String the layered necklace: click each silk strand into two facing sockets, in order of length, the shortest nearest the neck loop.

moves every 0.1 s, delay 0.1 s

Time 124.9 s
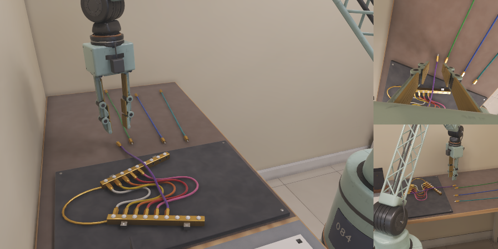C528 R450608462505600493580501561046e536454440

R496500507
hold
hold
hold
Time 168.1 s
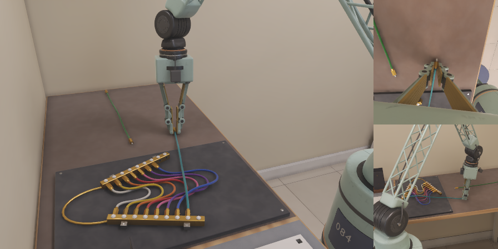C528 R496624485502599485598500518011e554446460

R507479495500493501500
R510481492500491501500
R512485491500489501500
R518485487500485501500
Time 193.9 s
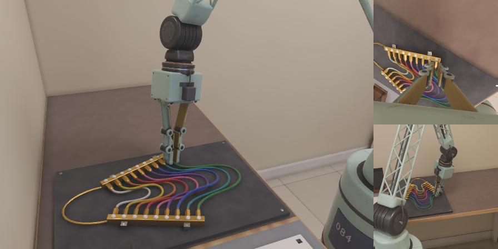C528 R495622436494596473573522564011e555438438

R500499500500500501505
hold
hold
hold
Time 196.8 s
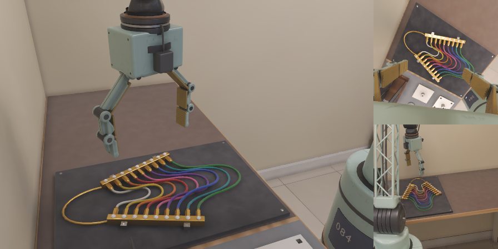C528 R486584397500600500573500568176e576424402

hold
hold
hold
hold
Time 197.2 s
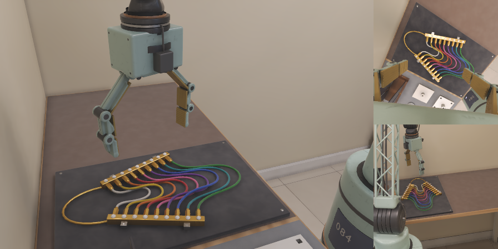C528 R486584397500600500573500568176e576424402

hold
hold
hold
hold
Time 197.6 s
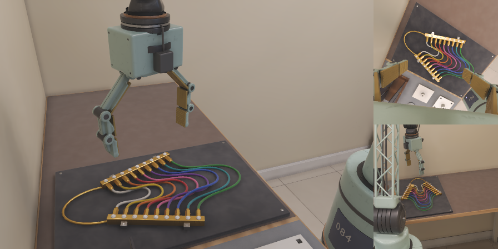C528 R486584397500600500573500568176e576424402

done
